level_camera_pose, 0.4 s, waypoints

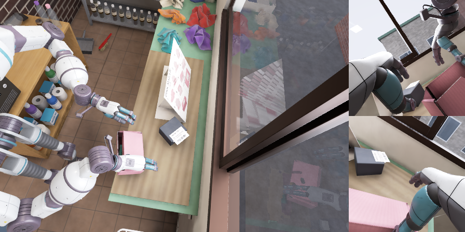R -73 1005 213, 7 99 9, 99 -6 -10, 119, tips 30 -30 145, 30 143 146, 6 143 147. L -145 965 426, 67 71 -23, -67 71 23, 60, tips 21 -18 153, 30 -98 154, 6 -99 154. Base. Camera 1949, 10 90 43, 99 -11 0
R482751303507599509599494490119t500500500i500500500m500500500 L464741356567571477433571523060t500500500i500500500m500500500 B500500500

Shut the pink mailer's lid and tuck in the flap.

R484754305500600499599500490119t487493493 L464742357567571476433571522060
